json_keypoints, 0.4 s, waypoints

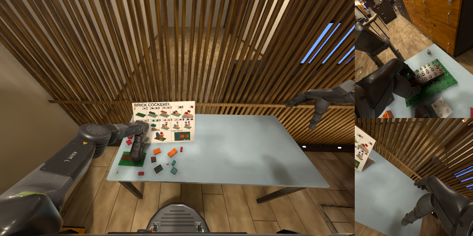R 395 -470 444, 0 0 -100, 100 0 0, 96, tips 15 -12 123, 21 106 124, 4 106 125, -13 107 122, -28 104 102. L 421 272 31, 2 19 -98, 100 -7 0, 15, tips 15 -26 124, 15 -67 125, 7 -45 63, -10 -43 56, -22 -42 51. Base. Head 0 46. Camera 72 -3 759, 70 0 -72, 0 -100 0
{"right": {"points": [395.5, -470.4, 563.8, 337.2, -470.4, 443.9, 453.2, -470.3, 443.7], "thumb": [15.0, -12.0, 123.1], "index": [21.1, 105.6, 124.2], "middle": [4.0, 106.3, 125.3], "ring": [-12.5, 106.7, 121.6], "little": [-28.1, 104.4, 102.2]}, "left": {"points": [419.5, 249.0, 148.4, 439.0, 270.9, 30.7, 404.0, 273.5, 30.7], "thumb": [15.2, -25.9, 124.0], "index": [14.7, -66.8, 125.1], "middle": [6.7, -45.2, 62.7], "ring": [-10.0, -42.8, 56.0], "little": [-21.7, -41.6, 51.1]}, "base": [0.0, 0.0, 0.000], "head": [0.000, 0.801]}

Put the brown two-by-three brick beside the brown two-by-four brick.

{"right": {"points": [394.6, -470.1, 564.2, 336.3, -470.2, 444.4, 452.3, -470.1, 444.1]}, "left": {"points": [417.5, 246.9, 134.6, 429.4, 269.4, 16.9, 409.4, 270.9, 16.9], "thumb": [19.2, -62.9, 108.0], "index": [21.7, -29.4, 107.3], "middle": [6.7, -44.9, 63.1], "ring": [-10.9, -42.8, 56.2], "little": [-21.0, -40.9, 51.3]}, "base": [0.0, -0.1, 0.000], "head": [-0.001, 0.800]}
